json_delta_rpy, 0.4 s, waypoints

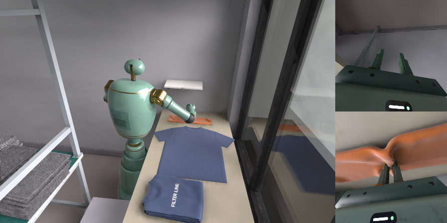R 545 -329 821, 45 16 -88, -33 94 0, 12. L 318 160 813, 31 1 -95, -2 100 0, 39. Base. Camera -1191 -948 1877, 79 40 -47, 46 -89 1

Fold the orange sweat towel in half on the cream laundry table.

{"right": {"position": {"x": -0.7, "y": -0.5, "z": -3.4}, "rotation": {"roll": 0.4, "pitch": 0.4, "yaw": 0.0}, "grip": 0.06}, "left": {"position": {"x": 0.5, "y": -0.3, "z": -0.2}}, "base": {"forward": -0.1, "left": -0.1, "turn_left": 0.0}}
